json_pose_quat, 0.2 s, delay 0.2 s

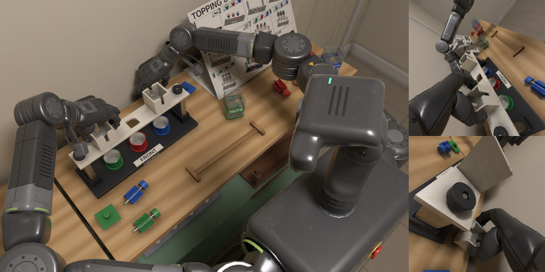R 671 -28 62, 25 -1 -97, 8 100 1, 48, tips 15 15 124, 25 77 125, 7 77 125, -10 42 56, -22 42 51. L 552 206 178, 23 2 -97, -4 100 1, 56, tips 14 -11 124, 24 -81 126, 6 -81 126, -10 -43 56, -22 -42 51. Base. Camera -15 331 905, 43 -36 -83, -65 -76 -1
{"right": {"position": [0.671, -0.028, 0.062], "rotation": [0.128, 0.039, 0.991, -0.002], "gripper": 0.048, "thumb": [0.015, 0.015, 0.124], "index": [0.025, 0.077, 0.125], "middle": [0.007, 0.077, 0.125], "ring": [-0.010, 0.042, 0.056], "little": [-0.022, 0.042, 0.051]}, "left": {"position": [0.552, 0.206, 0.178], "rotation": [0.116, -0.021, 0.993, 0.006], "gripper": 0.056, "thumb": [0.014, -0.011, 0.124], "index": [0.024, -0.081, 0.126], "middle": [0.006, -0.081, 0.126], "ring": [-0.010, -0.043, 0.056], "little": [-0.022, -0.042, 0.051]}, "base": [0.000, 0.000, 0.000]}

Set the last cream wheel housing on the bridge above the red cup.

{"right": {"position": [0.670, -0.029, 0.063], "gripper": 0.033, "thumb": [0.018, 0.052, 0.113], "index": [0.022, 0.058, 0.121], "middle": [0.006, 0.057, 0.119], "ring": [-0.010, 0.042, 0.057], "little": [-0.021, 0.041, 0.052]}, "left": {"gripper": 0.067, "thumb": [0.015, -0.006, 0.124], "index": [0.024, -0.088, 0.126], "middle": [0.006, -0.088, 0.126], "ring": [-0.010, -0.041, 0.063], "little": [-0.022, -0.040, 0.057]}}
